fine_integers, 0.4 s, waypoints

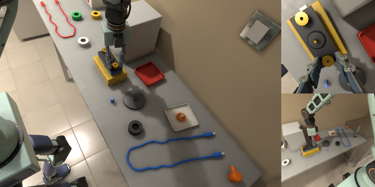R 494 145 112, 0 0 -100, 96 -29 0, 36. Base. Camera 219 -313 675, 41 40 -82, 82 -56 14
49413,14547,11164,25213,18655,-2,3613,0,0,0

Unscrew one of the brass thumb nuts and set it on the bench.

49317,14512,11174,30869,5514,40,3670,2,-18,0
